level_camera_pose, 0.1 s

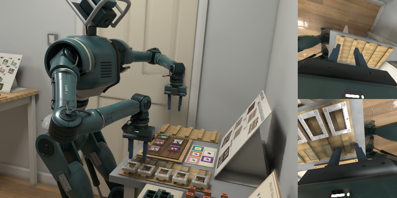R -14 455 1014, 0 100 0, -95 0 30, 43. L 157 376 1475, 0 100 1, 96 0 -29, 43. Base. Camera 1282, 1 22 98, 100 -6 0
R496614504500600500405500530043 L539594619500600501596500471043 B500500500

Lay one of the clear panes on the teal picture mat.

R496614504500600500405500530028
